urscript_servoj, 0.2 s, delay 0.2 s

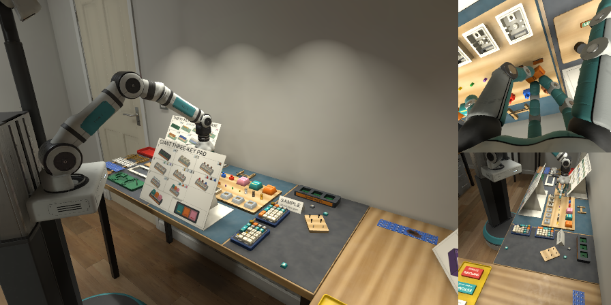R joints -26 45 81 1 55 -23, 622 284 82, -1 0 -100, 65 76 0, 14, tips 0 -14 146, 108 -35 133, 9 12 147, -9 13 147, -111 -36 131. Torso joints 667. Base. Camera 387 -1035 644, 25 91 -34, 96 -28 -2
servoj([-0.4623, 0.7780, 1.4059, 0.0114, 0.9613, -0.4084])
rq_move(232)
set_thumb([0.000, -0.014, 0.146])
set_index([0.108, -0.035, 0.133])
set_middle([0.009, 0.012, 0.147])
set_ring([-0.009, 0.013, 0.147])
set_little([-0.111, -0.036, 0.131])
set_torso([0.667])
set_base([0.000, 0.000, 0.0000])

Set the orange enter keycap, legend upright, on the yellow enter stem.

servoj([-0.2818, 0.8528, 1.2746, 0.0022, 1.0099, -0.9001])
rq_move(236)
set_thumb([0.000, -0.013, 0.146])
set_index([0.111, -0.036, 0.131])
set_middle([0.009, 0.011, 0.146])
set_ring([-0.009, 0.013, 0.146])
set_base([0.000, 0.000, -0.0001])
